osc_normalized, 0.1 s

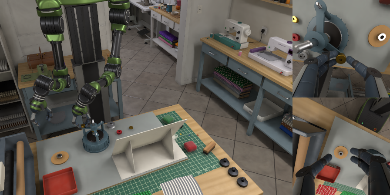R 451 -410 1085, -1 0 -100, -47 88 1, 45, tips 0 -32 145, 12 30 146, -12 30 146. L 476 -199 1002, 0 1 -100, 5 -100 -1, 21, tips 0 21 145, 12 -18 146, -12 -18 146. Base. Camera 1696 -335 1971, -76 35 -55, 42 91 0

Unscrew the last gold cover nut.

[0.000, 0.000, 0.000, 0.000, 0.000, 0.000, 0.28, 0.000, 0.000, 0.000, 0.000, 0.000, 0.000, 0.000, 0.000, 0.000, -0.002, 0.003, -0.001, -0.001, 0.000, -0.332, 0.63, 0.000, -0.013, 0.003, 0.000, 0.014, 0.000, 0.000, 0.014, 0.000, 0.000, 0.000, 0.000]
